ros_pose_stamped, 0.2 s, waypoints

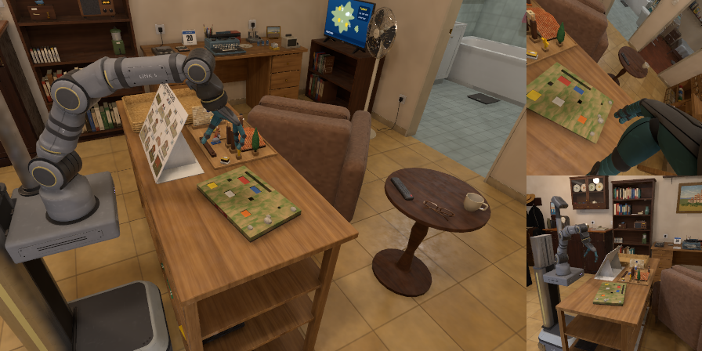R 491 -191 323, -29 0 -96, 96 -2 -29, 81, tips 13 -10 103, 18 89 104, 3 90 105. Base. Camera 269 -919 752, 36 73 -58, 91 -41 4
pose: {position: {x: 0.4908, y: -0.1912, z: 0.3230}, orientation: {x: -0.706, y: -0.692, z: 0.105, w: 0.105}}
gripper: {position: 0.0806}
thumb: {thumb_x: 0.0127, thumb_y: -0.0104, thumb_z: 0.1033}
index: {index_x: 0.0178, index_y: 0.0890, index_z: 0.1043}
middle: {middle_x: 0.0034, middle_y: 0.0896, middle_z: 0.1053}
base: {forward: 0.0000, left: 0.0000, turn_left: 0.000}

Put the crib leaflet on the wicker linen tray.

pose: {position: {x: 0.4903, y: -0.1912, z: 0.3232}, orientation: {x: -0.706, y: -0.692, z: 0.104, w: 0.105}}
thumb: {thumb_x: 0.0126, thumb_y: -0.0103, thumb_z: 0.1033}
base: {forward: 0.0001, left: 0.0648, turn_left: 0.006}
